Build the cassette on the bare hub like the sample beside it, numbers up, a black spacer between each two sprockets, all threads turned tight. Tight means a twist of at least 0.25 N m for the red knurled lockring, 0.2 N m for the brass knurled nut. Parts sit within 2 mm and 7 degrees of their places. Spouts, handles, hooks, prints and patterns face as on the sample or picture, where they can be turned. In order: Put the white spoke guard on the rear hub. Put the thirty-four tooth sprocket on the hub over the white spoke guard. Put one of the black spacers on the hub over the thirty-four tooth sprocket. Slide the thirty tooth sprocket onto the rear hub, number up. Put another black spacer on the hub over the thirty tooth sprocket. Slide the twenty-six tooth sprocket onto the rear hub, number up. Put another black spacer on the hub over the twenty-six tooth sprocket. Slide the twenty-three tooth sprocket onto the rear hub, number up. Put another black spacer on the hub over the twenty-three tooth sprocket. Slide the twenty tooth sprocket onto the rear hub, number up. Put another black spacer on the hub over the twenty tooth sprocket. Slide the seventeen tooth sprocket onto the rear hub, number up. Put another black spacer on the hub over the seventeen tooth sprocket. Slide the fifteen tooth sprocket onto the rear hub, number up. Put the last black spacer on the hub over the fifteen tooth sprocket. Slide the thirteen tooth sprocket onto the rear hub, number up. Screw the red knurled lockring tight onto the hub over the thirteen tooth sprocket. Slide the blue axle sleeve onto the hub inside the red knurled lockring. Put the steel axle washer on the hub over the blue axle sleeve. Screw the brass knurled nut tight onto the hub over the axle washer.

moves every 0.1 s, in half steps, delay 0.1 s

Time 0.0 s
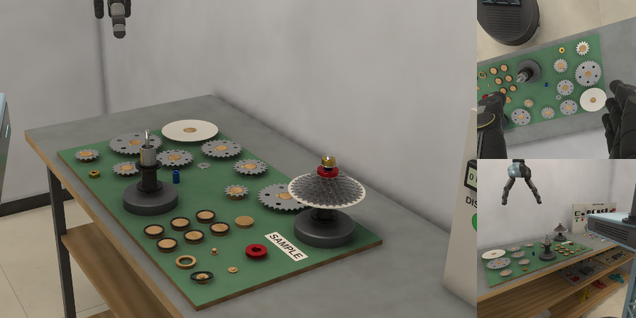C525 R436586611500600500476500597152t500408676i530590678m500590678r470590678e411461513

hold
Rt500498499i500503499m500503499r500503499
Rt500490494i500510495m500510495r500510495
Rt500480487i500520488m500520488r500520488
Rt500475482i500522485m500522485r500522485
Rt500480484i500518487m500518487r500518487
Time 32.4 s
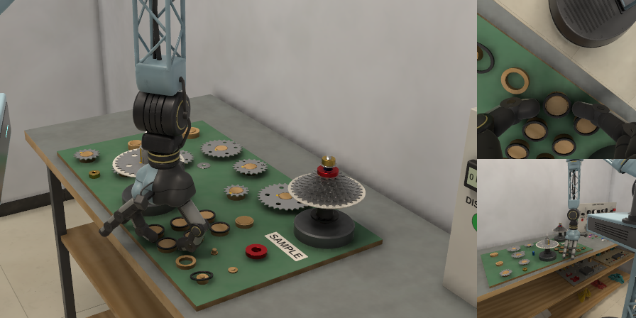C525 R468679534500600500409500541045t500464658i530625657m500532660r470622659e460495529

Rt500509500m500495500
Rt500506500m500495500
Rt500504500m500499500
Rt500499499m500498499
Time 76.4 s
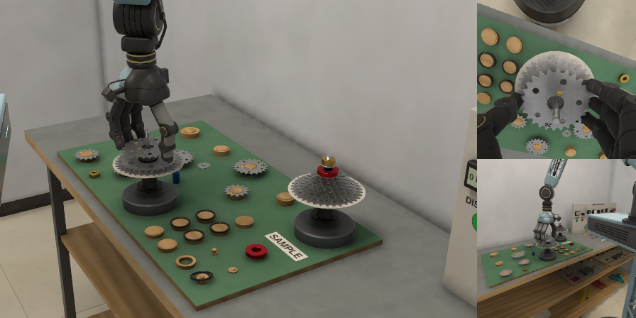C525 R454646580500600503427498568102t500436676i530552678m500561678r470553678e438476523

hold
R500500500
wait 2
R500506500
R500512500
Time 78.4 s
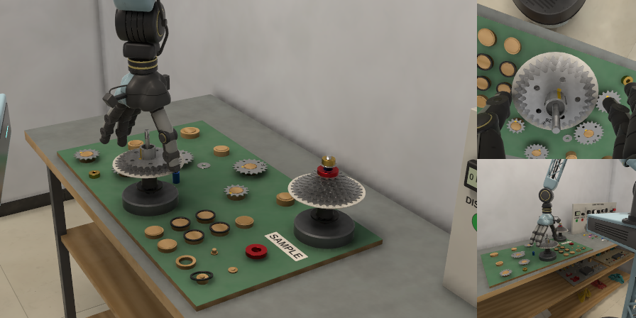C525 R454649580500600502427499568151t500414678i530612667m500587678r470614666e440478525

Rt500496499i500508494
R500498500t500500499i500506495m500498500
R500488500t500505500m500494500
R500476500t500508500m500492500
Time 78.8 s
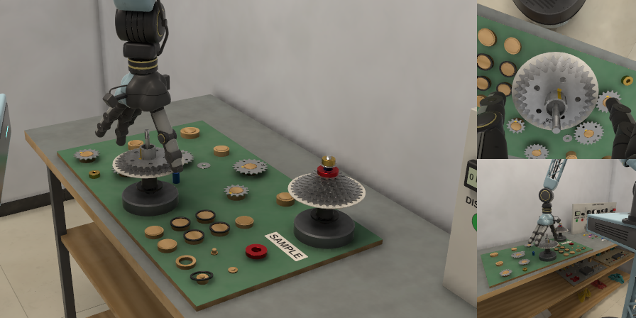C525 R454649580500600502427499568152t500409677i530624657m500589678r470620661e440478525

R503456495t500509499m500491499
R506440491500496502500t500510499m500490499
R511442484500490502500t500509499m500490500
R519456472498486500500t500507499m500490500
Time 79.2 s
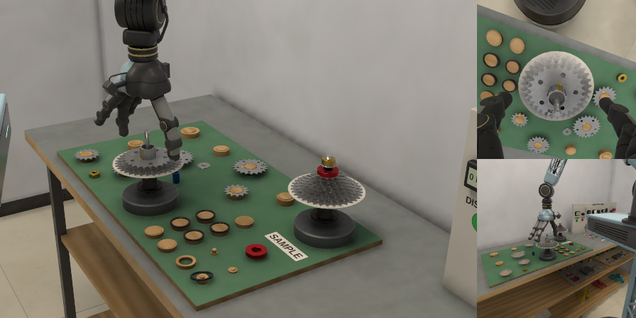C525 R455640579500600502426498567135t500419676i530625657m500578678r470620661e438474519

R529476460498480500500t500506500m500490500
R535490452500474500500t500506500m500489500
R540498445500472500500t500507500m500489500
R542500445500470500500t500508500m500489500
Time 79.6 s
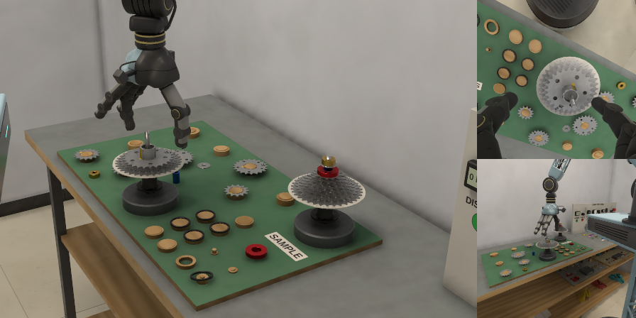C525 R460634572499600502417499556115t500427676i530625657m500565678r470620661e440470508

R540504443498470500500t500508500m500489500
R540510443498472498500t500509500m500488500
R540524443500472498500t500509500m500488495
R540540445500470500500t500509500m500488490e538518486
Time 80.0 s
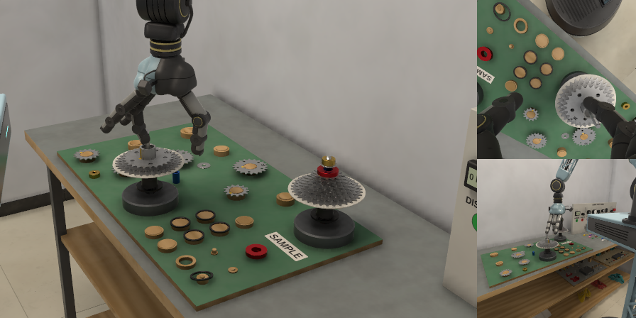C525 R470636558500600501406499534089t500437676i530625657m500549678r470620661e447471498

R540562445500470500500t500509500m500489486e551530498
R538576445500472498500t500509500m500491487
R533586453500476498500t500509498m500497493
R527584460500480498500t500510493m500498497
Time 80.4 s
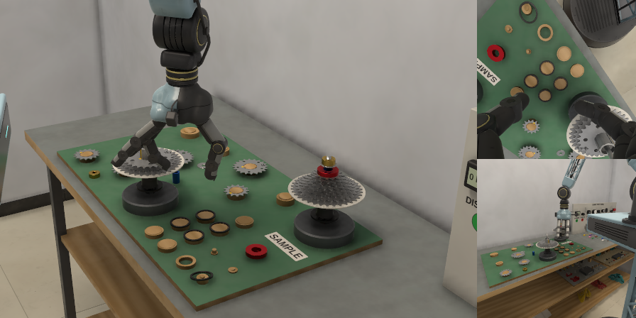C525 R477647548499600501401499516066t500446676i530625657m500535663r470620661e455476498

R519576474500486498500t500511488m500499499
R511560484500492498500t500511485
R505540493t500505491
R502524498t500502495
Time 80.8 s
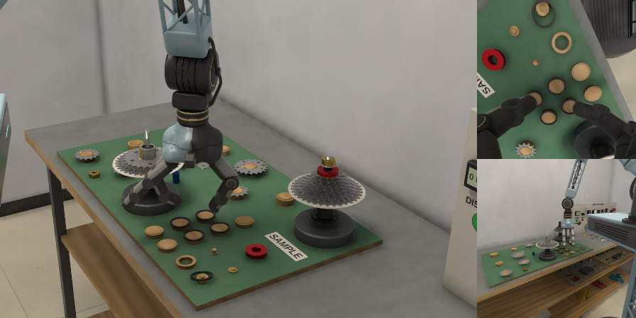C525 R481663542500600500400500504050t500460665i530625657m500533660r470620661e466486504

R500510500t500501497
Rt500502498
Rt500499503i500499501m500497499r500504496
Rt500502502i500495504m500493497r500502498
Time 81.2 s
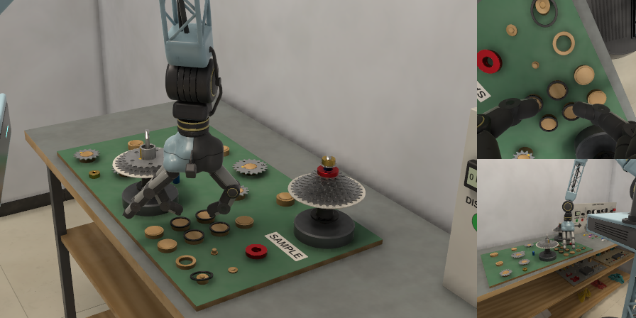C525 R482666542500600500400500504046t500464658i530625657m500533660r470620661e466488507

R500502500t500501499i500501500m500501500r500505495
R498512500m500503501r500505496
R498524498i500502498
R498538498r500505496
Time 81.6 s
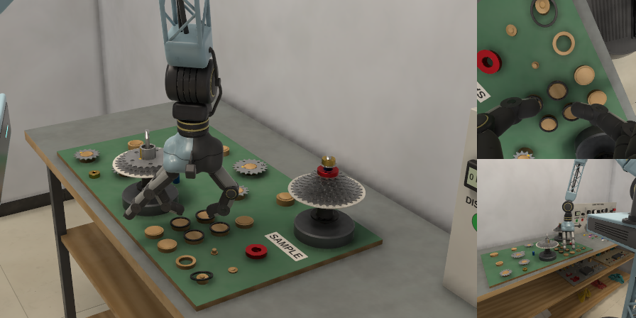C525 R482667542500600500400500504044t500465658i530625657m500532660r470619662e467489508

R500544498r500504496
R500540500498500500500r500502498
R500532500
R500522500
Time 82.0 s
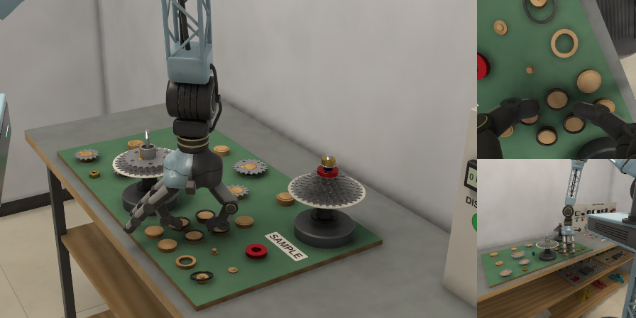C525 R481676541500600500400500504045t500465658i530624657m500533660r470624657e469495515

R498514498
hold
hold
hold
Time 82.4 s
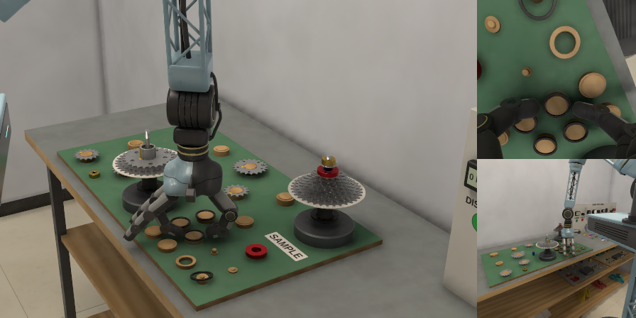C525 R481679541500600500400500504045t500465658i530624657m500533660r470624657e470498518

hold
Rm500498500
Rt500503500m500495500
Rt500507500m500492500
Rm500495500
Rt500505500m500495500
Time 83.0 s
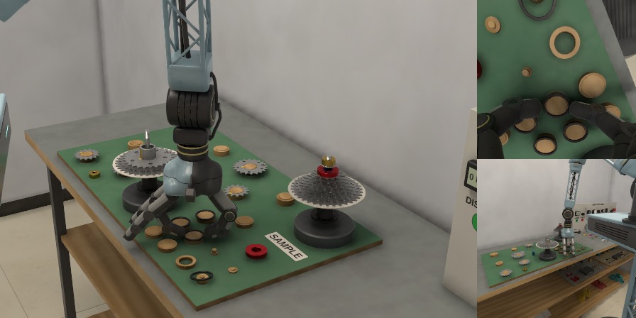C525 R481679541500600500400500504036t500468658i530624657m500527660r470624657e470497518

Rt500504500m500501500
Rt500500499i500499501m500497499r500499501
Rt500501498i500496504m500494497r500493505
Ri500493506m500494498r500493506
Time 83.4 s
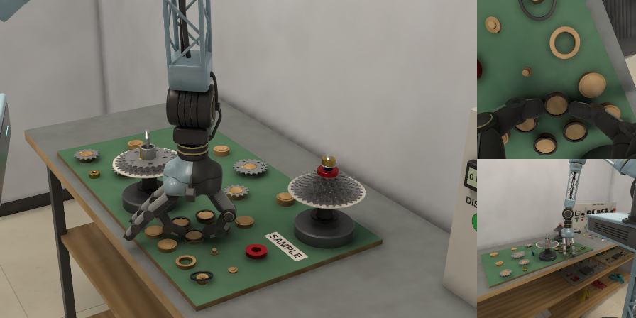C525 R481679541500600500400500504033t500470658i530623658m500527660r470622659e470497518

Rt500502499i500492506m500494498r500492506
Ri500492506r500492506
Ri500492506r500492506
Ri500492505r500492505
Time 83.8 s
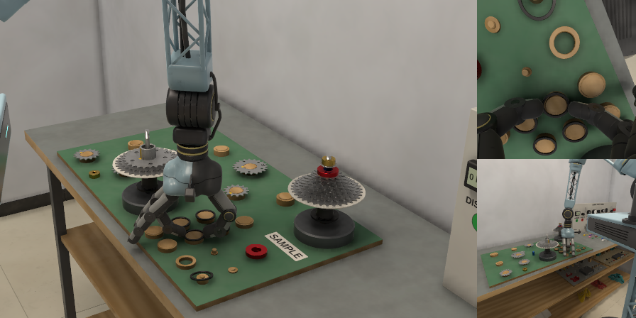C525 R481679541500600500400500504033t500470657i530615665m500527660r470613666e470497518

Ri500492505r500492505
R502496500i500492505r500493504
R502490500i500494504r500492504
R502482500i500494504
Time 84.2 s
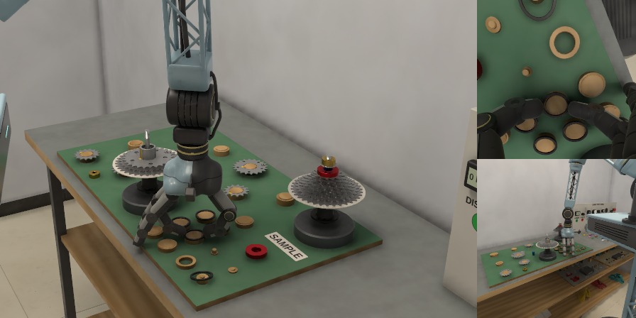C525 R481678541500600499400500504033t500470658i530605671m500526660r470608670e470497518

R500472500
R500450500
R497426505
R489406516
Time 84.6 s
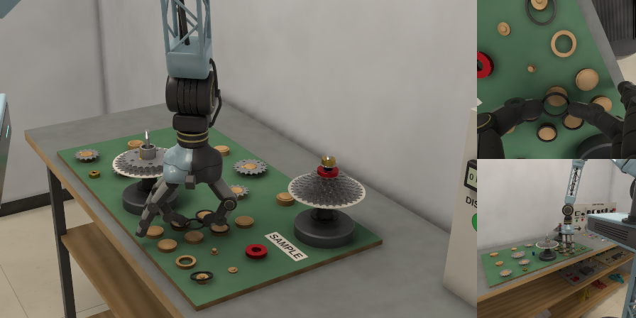C525 R481670541500600499400500504033t500470658i530600674m500526660r470601673e468492512

R478396531
R462392555
R448394576
R435408593
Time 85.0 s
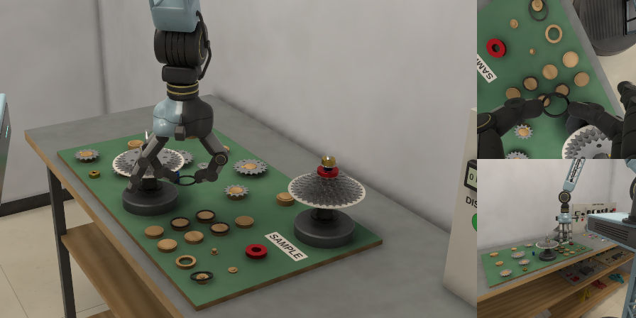C525 R475648550501600500400501504033t500470658i530600674m500526660r470601673e458479500

R429424602
R428450600e455484540
R437472592
R449494573
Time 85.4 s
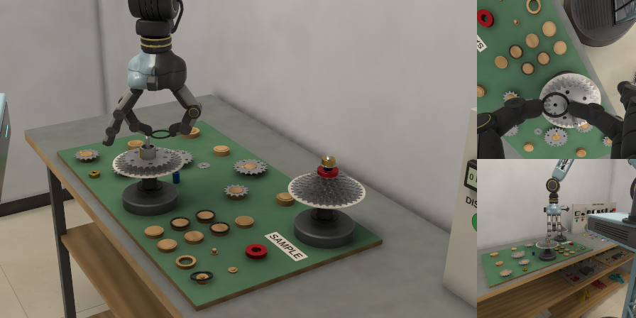C525 R461634570501600499400501504033t500470658i530600674m500526660r470601673e446471504

R464506552
R479522527
R492534512
R498544502
